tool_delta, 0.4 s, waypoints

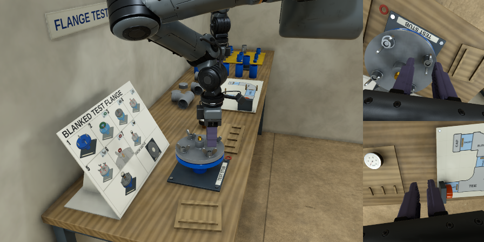R 161 422 1307, 0 100 0, 22 0 98, 17. L 81 480 806, 0 100 0, -2 0 -100, 33. Base. Camera 636, -1 45 89, 100 3 0

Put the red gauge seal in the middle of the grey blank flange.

R500500500500500499500 L548418483500500451500 B499499500
